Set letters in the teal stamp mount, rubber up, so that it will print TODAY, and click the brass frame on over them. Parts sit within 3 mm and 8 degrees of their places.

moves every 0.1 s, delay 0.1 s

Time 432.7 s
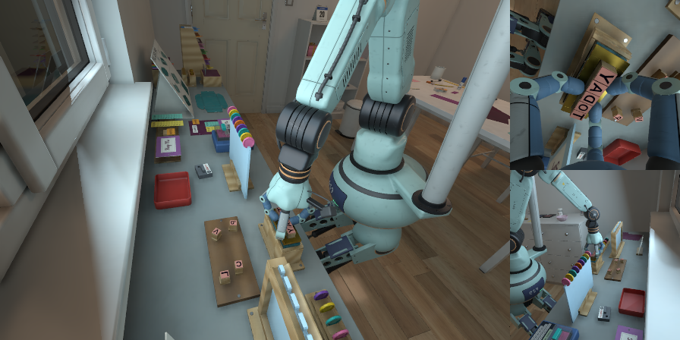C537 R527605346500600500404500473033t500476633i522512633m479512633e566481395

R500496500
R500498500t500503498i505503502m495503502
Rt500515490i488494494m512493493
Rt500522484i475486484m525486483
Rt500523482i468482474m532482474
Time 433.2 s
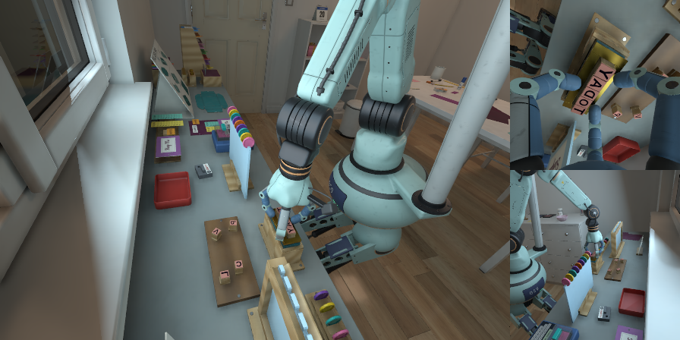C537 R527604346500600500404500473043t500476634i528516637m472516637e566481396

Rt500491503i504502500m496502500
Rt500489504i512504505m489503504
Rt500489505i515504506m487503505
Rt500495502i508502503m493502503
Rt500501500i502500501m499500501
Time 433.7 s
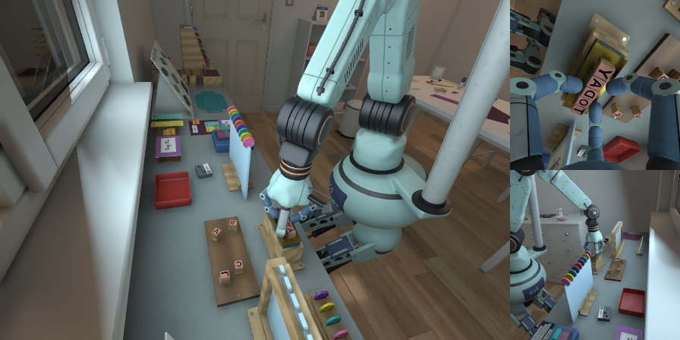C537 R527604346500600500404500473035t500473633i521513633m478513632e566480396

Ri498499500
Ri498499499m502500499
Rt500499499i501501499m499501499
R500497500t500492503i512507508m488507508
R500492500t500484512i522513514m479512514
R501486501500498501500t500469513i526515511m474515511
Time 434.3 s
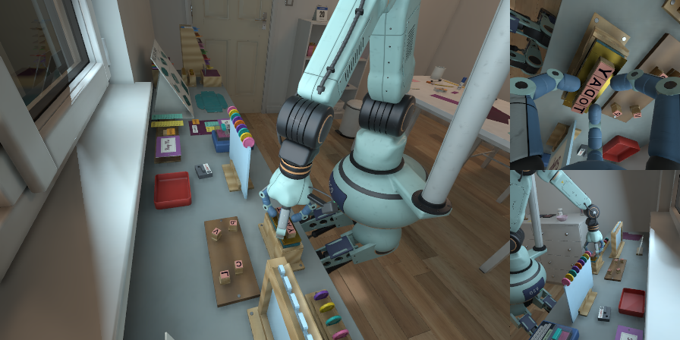C537 R527603346500600500404500473048t500469635i529516637m471516637e567480396

R501480501500496502500t500466509i531518506m470518506
R502475501498491507500t500465503i527516502m473516502
R504470502497485513500t500474500i521512500m479512500
R506467504496481517500
R507469505495480517500
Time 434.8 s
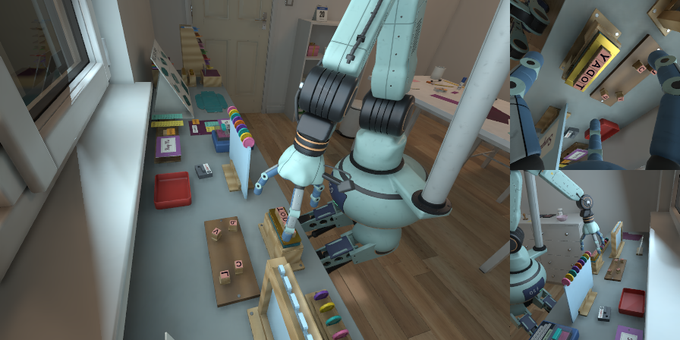C537 R529587347483598494413482454142t500420647i570540647m430540646e579473408

R509472506495481515500
R510476507496483513500
R511484507497487510500
R512490507498491507500
R511496506499495504500
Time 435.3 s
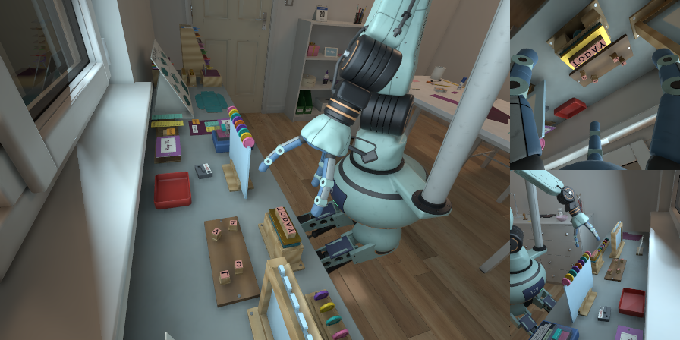C537 R534576350465591479436460434142t500418647i571541646m429541646e592469425

R508501505500498502500
R504502503
R501501501500500500500
hold
hold
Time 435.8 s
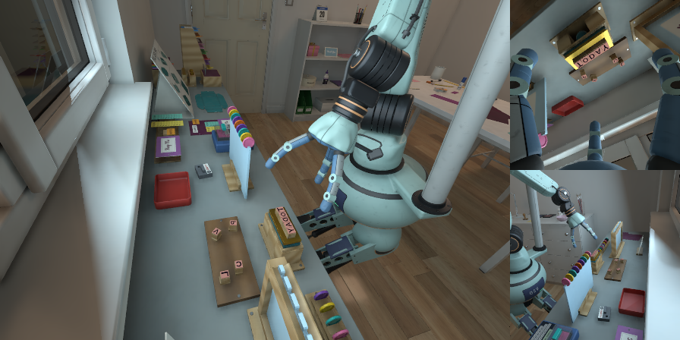C537 R536576351464590478438459433142t500418647i571541646m429541646e593469428

hold
hold
hold
hold
hold
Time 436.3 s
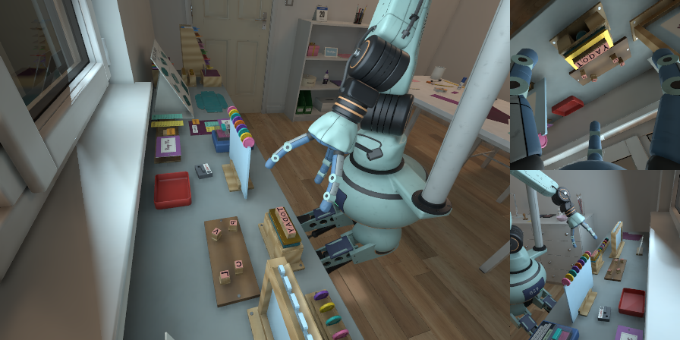C537 R536576351464591478438459433142t500418647i571541646m429541646e593469428

done
